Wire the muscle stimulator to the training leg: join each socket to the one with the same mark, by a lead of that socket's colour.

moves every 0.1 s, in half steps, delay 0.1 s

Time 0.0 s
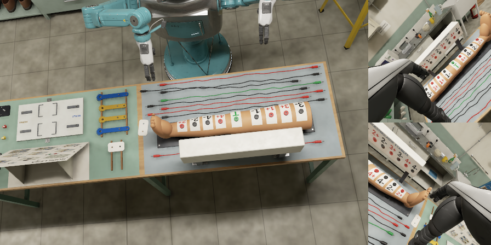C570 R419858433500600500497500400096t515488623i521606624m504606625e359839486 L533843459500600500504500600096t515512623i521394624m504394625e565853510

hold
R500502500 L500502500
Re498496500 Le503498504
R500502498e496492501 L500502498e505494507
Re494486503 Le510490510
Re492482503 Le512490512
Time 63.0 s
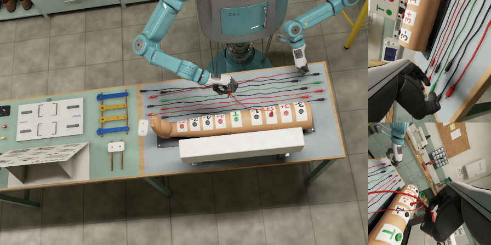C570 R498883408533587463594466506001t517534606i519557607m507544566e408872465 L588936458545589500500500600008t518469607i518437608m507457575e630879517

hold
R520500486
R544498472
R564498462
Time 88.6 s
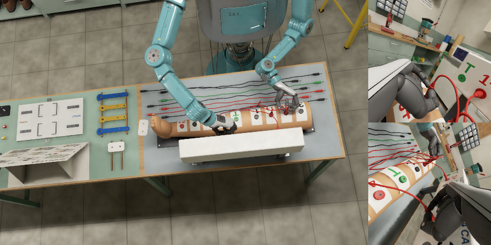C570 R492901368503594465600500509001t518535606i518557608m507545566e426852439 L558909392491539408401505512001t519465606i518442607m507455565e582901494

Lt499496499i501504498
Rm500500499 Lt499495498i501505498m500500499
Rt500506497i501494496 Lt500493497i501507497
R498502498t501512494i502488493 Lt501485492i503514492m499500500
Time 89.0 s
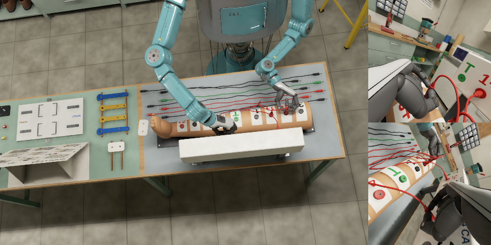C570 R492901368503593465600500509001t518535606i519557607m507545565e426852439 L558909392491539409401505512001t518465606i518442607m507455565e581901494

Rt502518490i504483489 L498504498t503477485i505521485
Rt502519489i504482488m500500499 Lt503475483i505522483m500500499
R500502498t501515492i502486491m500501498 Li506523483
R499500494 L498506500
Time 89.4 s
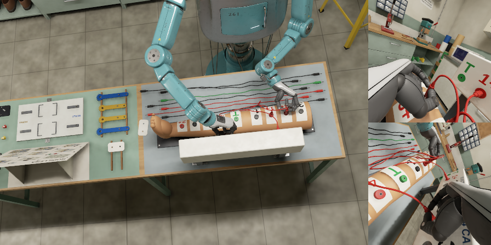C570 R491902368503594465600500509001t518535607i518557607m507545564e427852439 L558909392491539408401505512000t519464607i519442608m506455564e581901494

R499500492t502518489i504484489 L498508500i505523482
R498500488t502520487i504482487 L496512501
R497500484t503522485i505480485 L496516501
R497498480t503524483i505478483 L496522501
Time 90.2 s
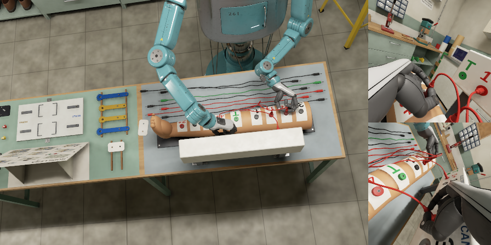C570 R491902365503594465600500509000t520536606i519558608m507546563e430852437 L557911392492538408401506511000t521462605i519442608m507455564e581901495

R494498479 L496526503
L497518505
hold
hold
R496496487 L497520505
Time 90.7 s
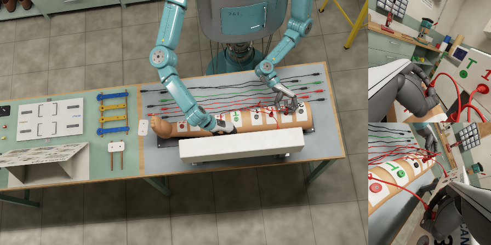C570 R491902364503594465600500509000t520538605i519558608m507546563e431852437 L557912392491538408401506512000t521462605i519442608m507455564e581901495

R497496482t501522484i505476481
R497498480 L496522503
R494498479 L494524503
R492496479
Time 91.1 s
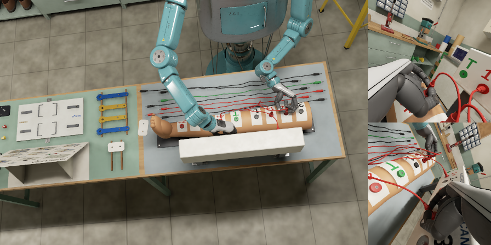C570 R491902364503594465600500509000t520538605i519558608m507545563e432852436 L557912392491538408401506512000t521462605i519442608m507455564e581901494

R492496477 L493524505
R492494477 Le502502502
L495524507
R494494479
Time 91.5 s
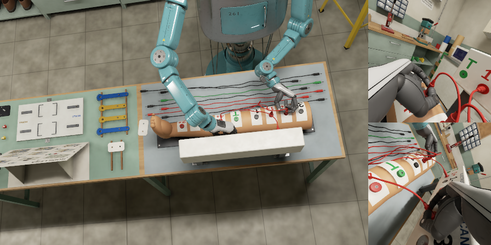C570 R491902364503594466600500510000t521538605i519558608m507545563e433852436 L557912392492538408401506511000t521462605i519442608m507455564e581901494

L495524505
hold
hold
R498498486t500512493i502487492 L498514502t500488493i502514492
R499500494t499500500i500499500e490492502 L500506500t500500499i500501500
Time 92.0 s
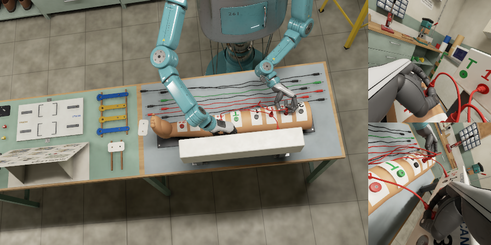C570 R491902364503594465600500510000t521538605i519558608m507545563e432852436 L557912392491538408401506512000t521462605i519442608m507455564e581901494

R500500498t500499500i500501500 L502502500t500501500i500499500
R500502498t499498500i499501500 Lt500502500i500498500
Rt500498500i500502500 Lt500502500i500498500
R500500498t500497500i500502500 L500500500t500502501i500498500
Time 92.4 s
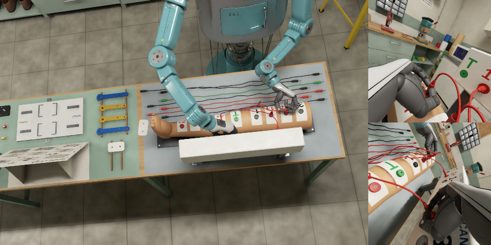C570 R492902364503593464600500509002t521536605i519560609m507545563e431851437 L558912392491540409401505512002t521464606i519440609m507455564e582901494

R500492500t499492501i499507499m500498503 L501498508t498507500i499494499m500501504
R498480502t498492502m500499505 L502496520t497508500i499495499m500501507
R499464508t497496501i499504499m500499510 L504492536t497505500m500501507
R497456517i499500500m500499508 L506486546502500498500i499499500m500500506
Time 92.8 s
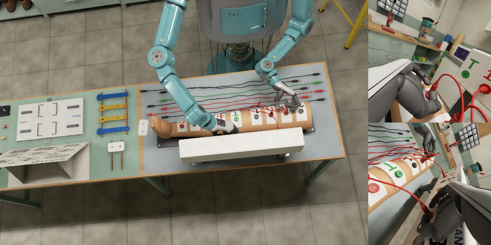C570 R491899364503593464600500508012t520528606i518566608m507544566e430850437 L558912395491540409401505512010t519471606i518434608m507457568e582902496

R486466533500508500500m499500508 L513480552508506490500m500500504
R470482548500520502500t499500500m500500503 L524478555517514483500e555496535
R458498562498526502500 L528484552520518478500m500500502e566490531
R451504568496528501500t500502500i500498500 L531492547522520476500t500498500i500503500
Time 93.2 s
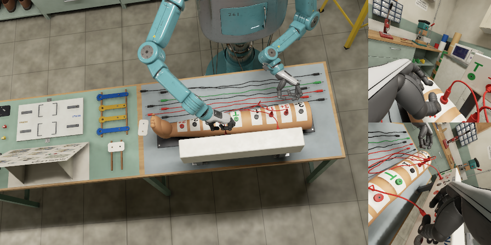C570 R486893374498593463600501496011t518529606i517566608m506543575e415847443 L562908408488550414403514521011t518471606i517434608m507457574e593901505

R447510570498530500500t500504499i501495498m500500499 L532500543524520475500t500495499i501505498m499500500
R447512570498530500500t500502500i500498500 L534502541524518475500t500498500i500502500m500499500
R447512568498530500500t500505498i501495498m500500499 L533506539524518475500t500495498i501505498m500500499
R447516568498532500500t500499501i500501501m500500501 L533510537522518476500t500501501i500499501m500500501
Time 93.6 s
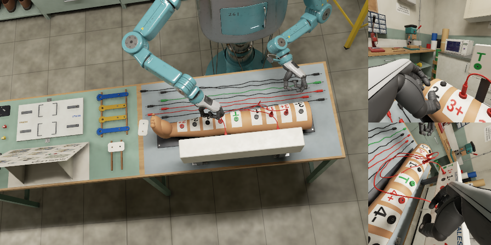C570 R474895388489592462597501475006t518532606i518562607m507543574e400846456 L569909417488567426411525538006t518468606i518437607m506456574e605897511

R447520566498532500500m500500501 L531514537522518478500
R444522563498530500500 L531516535524520477500m500500501e559468510
R441526559498530500500 L532518533524520475500e558464506
R441530555500532502500 L534520531524518475500
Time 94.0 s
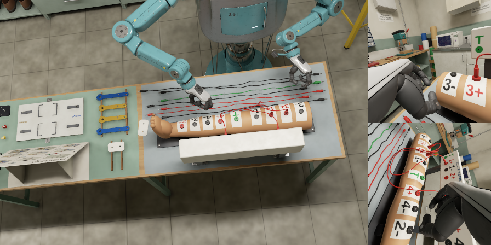C570 R463899400481591464590501456007t518531606i518563608m507543575e392846466 L575912425490579439421531553007t518469607i518437608m506457574e614893514

R440532551500532502500 L532522531524518475500
R438536552500532500500 L532522529524520475500
R440538549500530500500 L532524529524520477500
R441538547500530502500 L532524529524518477500
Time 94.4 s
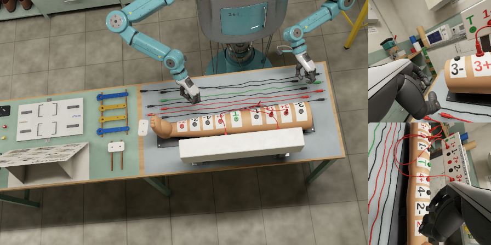C570 R448907413472591469575501434008t518530606i518563608m507543575e384843481 L583918433499590457438533571008t518469607i518437608m506457574e627883516

R443538547498532502500 L530526529524518475500
R444538549498532502500 L530526529524520475500
R446536548500532502500 L530524529524520477500
R450536548500532500500 L528524530524520477500
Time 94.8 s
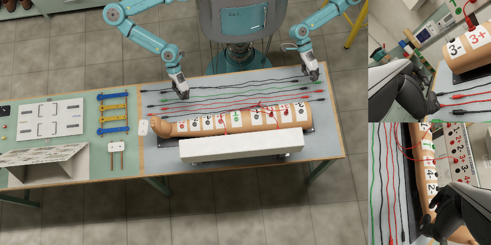C570 R435915424465590476558501419008t518530607i518563608m507543575e381839489 L590923440510596473454529584008t518469607i518437608m506457574e634876516

R452538547498530502500 L528524530524518475500
R452538547498530502500 L528522530524518475500
R453538545498532502500 L526522530524520477500
R454540541498532502500 L524522530524520477500
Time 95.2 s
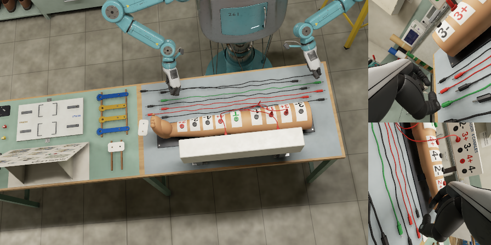C570 R425923434459590484538500407008t518530607i518563608m507543575e381838493 L596928447524596488472519594008t518469607i518437608m506457574e638870516

R455546534500530502500 L523522528524518475500
R456548528500530500500 L521524527524518475500
R463546521498530500500 L518528521522520476500
R476540512498526502500 L513530518522518478500e498504488
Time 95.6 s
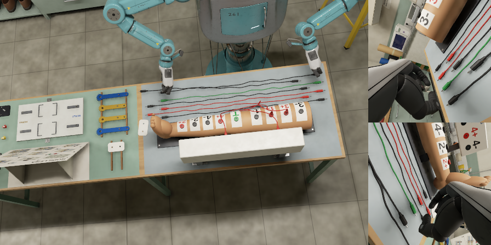C570 R416932440456590492519500402008t518530607i518563608m507543575e381841493 L601933452538593498486508599008t518469607i518437608m506457574e639868516

R487526506500514502500 L506518509514512487500
L500506502
hold
R502500500500500500500
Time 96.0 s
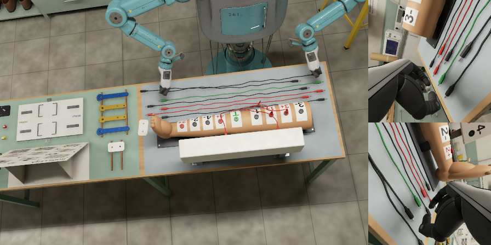C570 R414936441455589495510500401008t518530607i518563608m507543575e382845492 L603936454545589503494500600008t518469607i518437608m506457574e639869514

R502502500 L500502500
R500518500502502500500 L502518500
R500534500506502501500 L502536500
R500544500508502501500 L502544498502502500500
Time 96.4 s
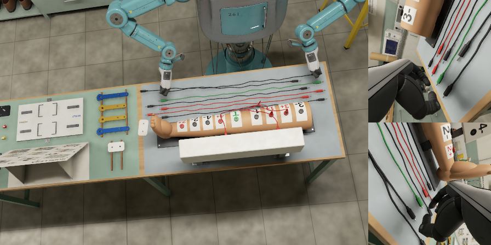C570 R414938441455589497509501400008t518530607i518563608m507543575e382846491 L603938454545589503493500600008t518469607i518437608m506457574e638869514

R500544500506502501500e511526482 L500544498
R500542500 L500542498
R500536498 L500538500
R500530502 L500528500
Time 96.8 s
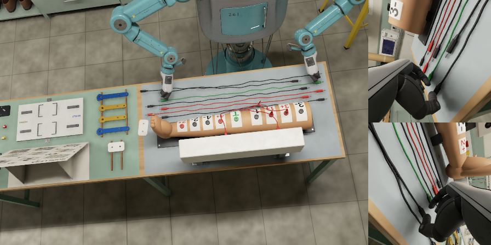C570 R414948441454589500508505400008t518530607i518563608m507543575e385852488 L603948454545589503494499600008t518469607i518436608m506457574e636873515

R500520500 L500518500
R500512500 L500512500
R500508500 L500510500
hold
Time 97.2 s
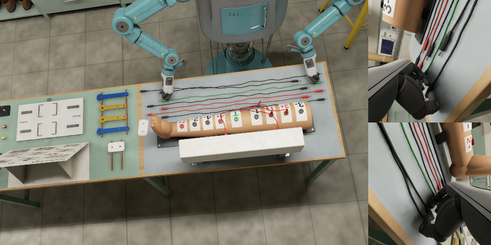C570 R414951441454589500508504400008t517530606i518563608m507543575e386855488 L603951454545589503494500600008t518469606i518437607m506457574e634875515

R500508500502500500500 L500504500500500500500
Ri500498500 Lt500497500i500502500
Ri500496500 Lt500495500i500504500
hold
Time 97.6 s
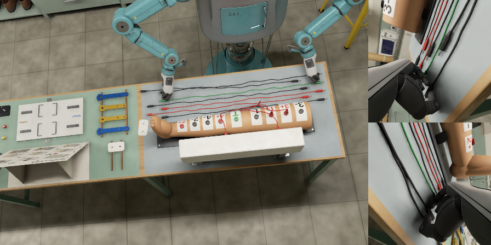C570 R414951441454589500508505400007t517530606i518563607m507543575e386855488 L603951454545589503494500600006t517468606i518437607m506457574e634875515

Ri501496501 L498504502i500504501
Ri500496501 L498504502i500504501
Ri500496501 Lt500503500i500504501
Ri500496500 Lt500502499i500501499m500500499
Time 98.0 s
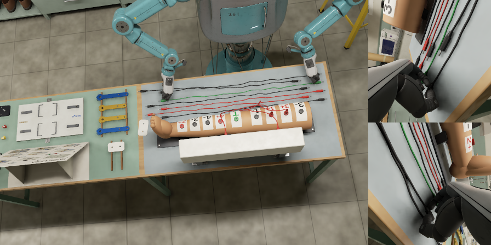C570 R414951441454589500508505400006t517530606i518559607m507543575e386855488 L603951454545589502494500600001t517465606i518441608m506457574e634875515

Ri501495500 Lt501499498i501502498m500500497
Lt501496498i501503498
Ri500496500 Lm500500497
Ri500496500 Lt500496499i500504499m500500497
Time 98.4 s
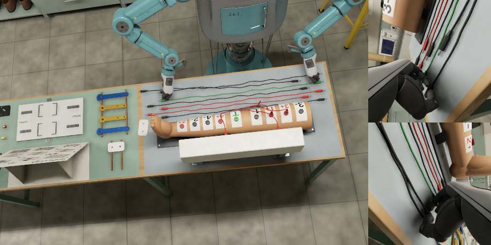C570 R414951441454589500508504400004t517530606i519555607m507543575e386855488 L603951454545589502494500600001t518465605i519442606m506457572e634876515

Rt501502500i500499500 Lm500500497
Rt501504499i500498499m500500498 Lm500500497
Rt502507498i501496498m500500497 Lm500500497
Ri501495498m500500497 Lt501496499i501505499m500500497
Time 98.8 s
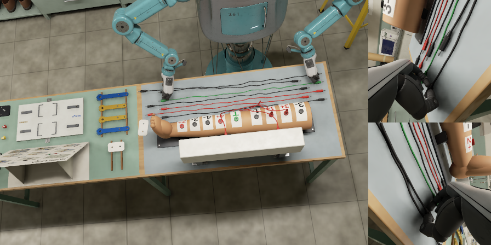C570 R414951441454589500508505400002t517532606i519555607m507543574e386855488 L603951454545589502494500600001t517465605i518442606m507457568e634876515

Ri501494497m500500497 Lm500500497
Rt501505497i501493497m500500497
Rm500500497 Lm500499497
Rm500500497
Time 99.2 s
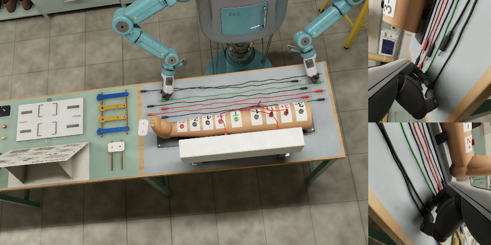C570 R414951441454589500508505400001t517533607i519556608m507544570e386855488 L603951454545589502494500600001t518465606i519442607m507457565e634875515

hold
R498508500t501506497m500500497 Lt501495498i501505498m500499499
R498500500m500500497 L498496502i501506498
R500490500t502506497i502492497m500500497 L496486503
R502476500m500500497 L496472499t500495498i500505498
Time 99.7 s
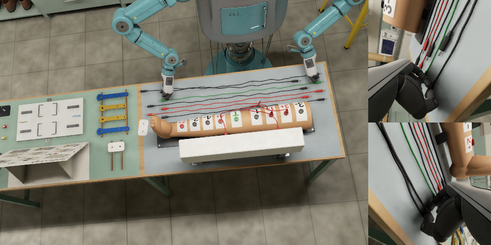C570 R414951441455589501508505400001t517533607i519556608m507544565e386855488 L603951454545589503494500600001t518465606i519442607m507455563e634875515

R508462499498500498500t501505497i501493497m500501498 L494462499500502500500t500497499i500503499
R528452495494506491500t500503498i499495498 L488452492500510500500t500498499i500502499m500501501
R547448492489512482500m500501501 L483446485500520500500m500501502
R563454487485514474500i501495497m500500502 L482448477502526500500m500501503
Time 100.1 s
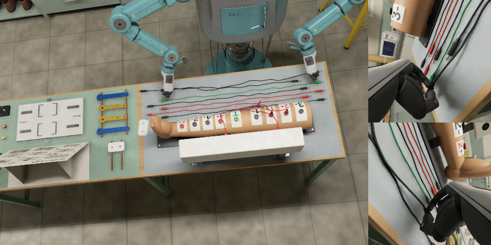C570 R417944441457590500507503400001t518533607i519555609m507544563e384851489 L601943453545589501497500600002t518465606i518443608m507455563e636873515

R570462482483516473500 L481454471502530502500
R573468477483516471500 L482458469500532502500e520464478
R573470475485516470500 L482462467500532502500
R571472477485516470500m500500501 L484464468503530504500
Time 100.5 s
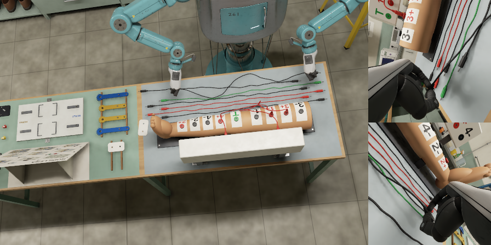C570 R434934436478597492493490401001t518533607i519555609m507544565e386854487 L597932446544589491521499598001t518465606i518442608m507456565e641864510

R571474479483516471500 L482464469503530504500
R571472479483516471500 L483462471500532502500
R573472479483516473500e526540477 L483462471500532502500
R573472479483516473500 L483464471500530502500
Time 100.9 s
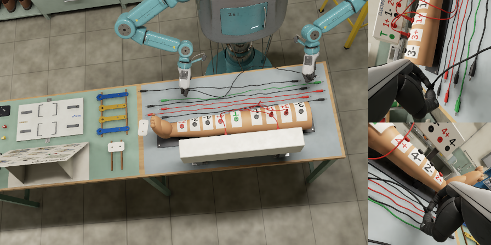C570 R448929432496598483480482404001t518533607i519555609m507544566e389860485 L593925440540590484541498591001t518465606i518442608m507456565e643860508

R574470481483516471500 L483464471500530502500t500497499i501503498
R572470483485516470500 L481464473500532502500
R570466482485516470500t500504497m500500499 L479462475502532502500
R568464482485516470500t500503498 L479462473502530502500
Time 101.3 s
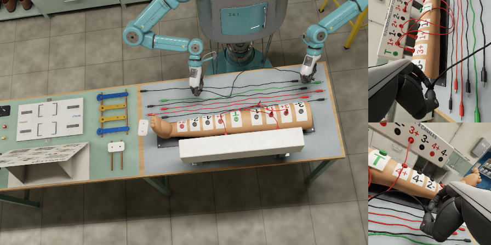C570 R464922427513595471464477409001t518533607i519555609m507544566e396870480 L589917434534591476560498580001t518465606i519443607m507456565e645854505

R568464482485516470500m499500500e547544481 L477462474500530502500
R568462480485516470500m500500501e551542479 L477460476500530502500
R565460478485516470500e554540482 L477458476500532502500
R563460477484516468500e556538486 L475458476500532502500
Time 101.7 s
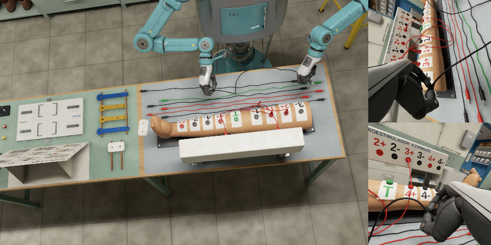C570 R482913422531585457447478418001t518533607i519555609m506544566e410882476 L583908427526592469579498562001t517465606i519443607m507456566e646850500

R563460477486514468500e558536486 L473458476500530500500
R561460477487514470500e560534485 L471456477500530500500
R559462475485514470500e563530487 L471454477500532502500
R557468478485514470500e563528491 L471454477500532502500
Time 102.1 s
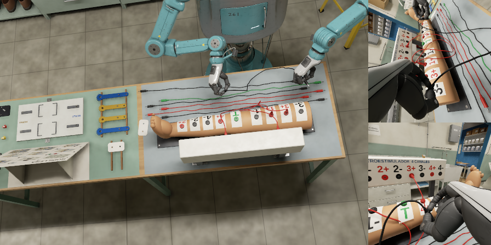C570 R495904417543571444433483427001t518533607i519555609m507544566e422889473 L577899422518592464591499542001t517465606i519443607m507456566e645849494

R557472478485516470500e564526495 L471454475500532502500i500504498
R555480480484516468500e565524499 L471452473500532502500t500496499m500500499
R553490480484516468500e561520501 L473452472500530500500
R546504482485516470500 L475458474500526500500m500499499
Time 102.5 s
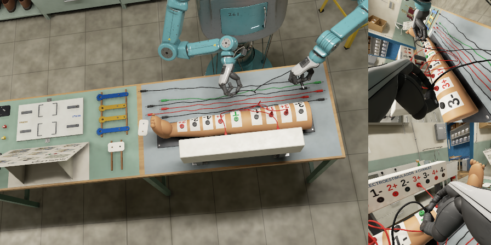C570 R508898412550553432423492437001t518533607i519555609m507544566e436894472 L571888416508592461598500520001t517465606i518443607m507456565e642849485

R538510485485514472500 L480464477502522500500t500495498i501505497m500499499
R523510492491508483500 L487478486502514500500i501506497m500499499
Li501505497m500500499
Lt501497499i501503498
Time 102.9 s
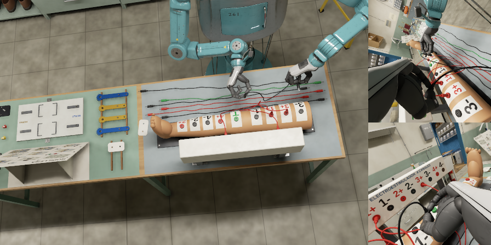C570 R514899409551539424417500444001t518533607i519555609m507544566e442896474 L567882412503592461600500506001t517465607i518443608m507455564e639849479

R498500500500500500500 Lm500501501
Lt500497499
Lm500500502
hold
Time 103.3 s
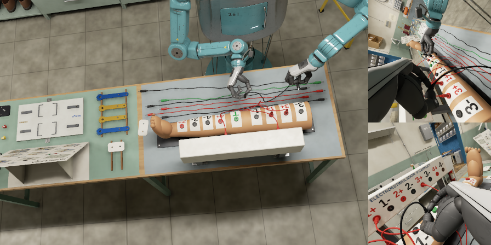C570 R514899409551539424417500444001t518533607i519555609m507544566e442896474 L567882412503592461600500506001t518465607i519443607m507456564e639849479

hold
hold
hold
R516494477498500500500
R534486451496500499500
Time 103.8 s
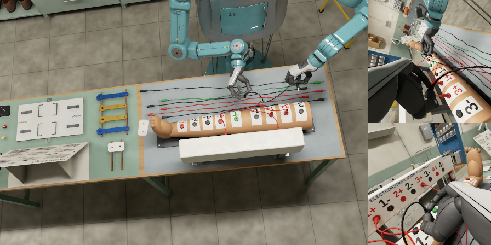C570 R514899409551539424417500444001t518533607i519555609m507544566e442896474 L567882412503592461600500507001t517465607i519442607m507455565e639849480

R544482437494500499500e548486461
R544486437494500499500e546482459
R537508447496500499500t500504497m500500499
R528534461496500499500i501494496m500500498
